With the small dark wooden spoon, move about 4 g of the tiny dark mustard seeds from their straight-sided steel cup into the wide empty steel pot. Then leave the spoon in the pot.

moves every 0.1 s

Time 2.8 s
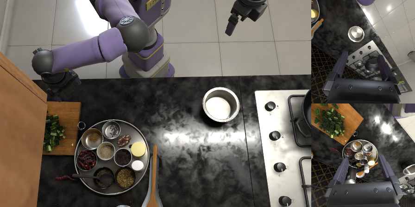C572 R432697331500600500570500572068e484641347 L553655361500600500570500572068e542634410

R500499502 L499501504
R500502502e503510497 L499504504e499505497
R500509502e504524494 L499511504e501512498
R500517502e505535492 L500519504e503519499
R500522502e504539492 L500523504e505522501
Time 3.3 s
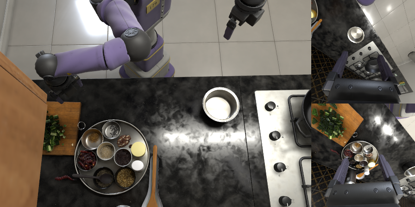C572 R432703331500600500570500572068e486649344 L553661361500600500570500572068e543638411

R500521502e503536493 L499522504e504522500
R500515502e502531495 L499516504e499520497
R499506502e501521496 L498507505e497513496
hold
hold
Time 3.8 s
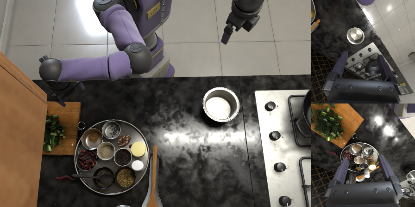C572 R432708331500600500570500572068e486662342 L553666361500600500570500572068e544645411

hold
R501500502
hold
R499500502500500501500
R496500503501499502500
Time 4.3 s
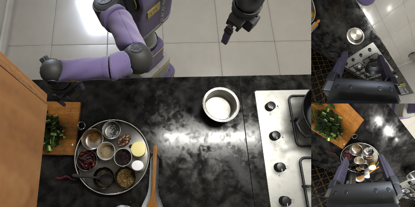C572 R432708331499600500570500572068e486662342 L553666361500600500570500572068e544645411

R492500505502497505500
R488501506504495508500e503514497
R484501508505493511500e504520496
R480501509507492513500e504521496
R477499511510490516500e502525496
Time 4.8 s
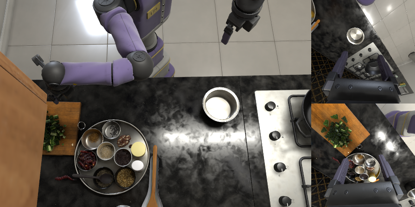C572 R423709334480597510560505580068e487669340 L553666361500600500570500572068e544645411

R473496513512488518500e502530496
R470492513515486520500e499533497
R469488513518485522500e499537499
R468482513521484523500e495540500
R469476513525484524500e494543503
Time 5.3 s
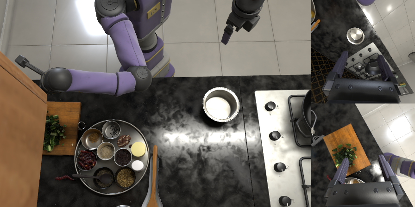C572 R407703340439574528535493594068e485687338 L553666361500600500570500572068e544645411

R471470511529484525500e491544506
R474464507532484526500e487545509
R479459503536484526500e483545512
R485455498540486527500e479545516
R493453493543488528500e475543519
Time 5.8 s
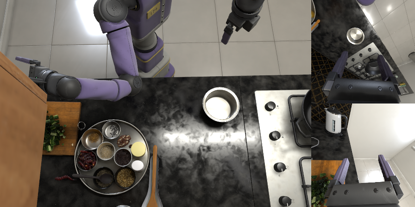C572 R395681341407511535523444579068e477710343 L553666361500600500570500572068e544645411

R501452486545491528500e471540522
R510454480547495529500e467535525
R519459474548498531500e464531528
R528466468548501532500e462526530
R535475464548504534500e460520531
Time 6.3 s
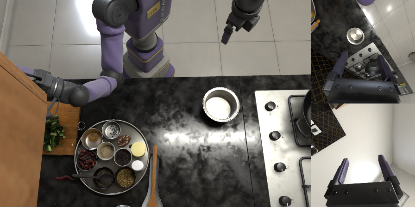C572 R405660326421439506561422514068e459728357 L553666362500600500570500572068e544645411

R540486462546506535500e459514532
R543499461544508536500e459508532
R540514461542508536500e460502532
R530530463539508535500e461497532
R517543468536508532500e463493531
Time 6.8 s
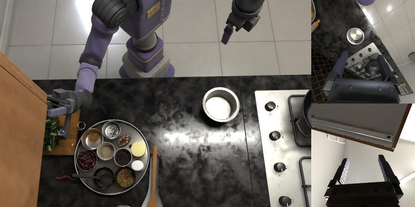C572 R425667304469417453591489461068e438732375 L553666362500600500570500572068e544645411

R505551474534508528500e466489530
R496554480531508526500e470486527
R491553487529508526500e473483524
R487550494527507525500e476482522 L500501503
R484546499525507523500e479481519
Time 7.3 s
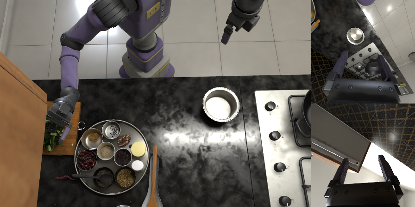C572 R421696296494447415574555460068e421724391 L553666362500600500570500572068e544645411

R482542502522506521500e481480516
R480537505520505519500e484481513
R480531508517505517500e487482511
R482525509515504515500e490484509
R483521509513503513500e492486507
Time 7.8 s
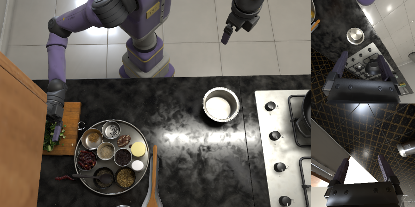C572 R410714299499477403546586479068e413714400 L553666362500600500570500572068e544645411

R486516508510503510500e494489504
R489511507507502507500e495492502
R492507505505501505500
hold
R499499502
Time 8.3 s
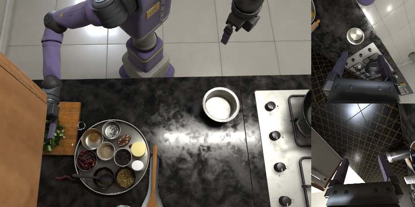C572 R406719301498487401537592487068e410709402 L553666362500600500570500572068e544645410

R500499502500500500500
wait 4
R500498503
hold
hold
R500499502
hold
R501499502500500500460
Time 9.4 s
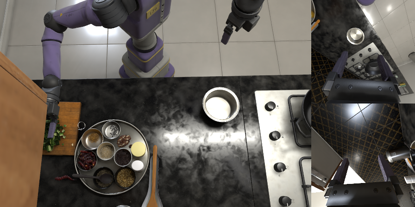C572 R406719301498487401537592488068e410709402 L553666362500600500570500572068e544645410

R505503498503498505460
R509508493507495510460e497496490
R512511491509493512500e496494488
R513512491510492513500e495492486
R512512491510492513500
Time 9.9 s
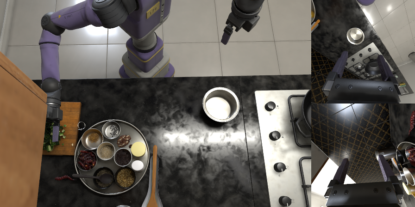C572 R411724297509500400521598502068e409707398 L553666362500600500570500572068e544645411

R512511490510493513500
R513512490510493513467
R513513490510493513500
R513514489510493513500
R513515489510492512500
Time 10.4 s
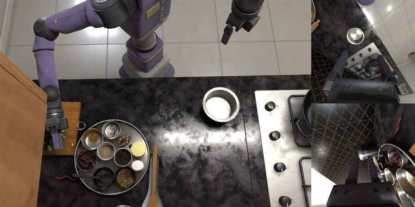C572 R418732290519523405494597522021e406700388 L553666362500600500570500572068e544645411

R512513491509493510500
R509511492507495509500
R507509493506496508500
R508511491506496508500
R510517486508494509500e510497470
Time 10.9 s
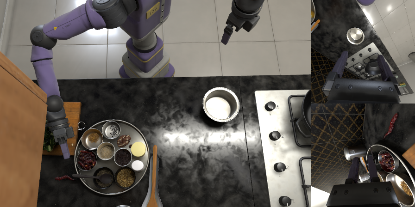C572 R423739284523539411475591533021e407696377 L553666362500600500570500572068e544645411

R512522483508494509500e513498465
R511524481508495508500e516503466
R507515486504498505500e513505477
R503506496e507503489
hold
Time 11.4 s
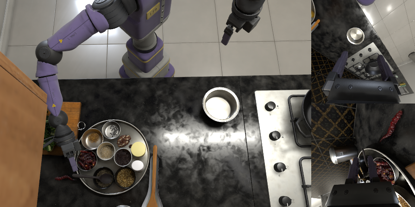C572 R427748276524549416464584539021e413697366 L553666361500600500570500572068e544645411

hold
hold
hold
R502503495
R503507488
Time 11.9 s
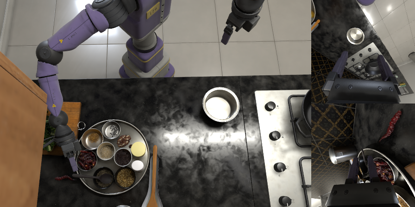C572 R428749275524549416464584540021e414698364 L553666362500600500570500572068e544645411

R504508485
R505507485
R504506488
R503503492
R502501498
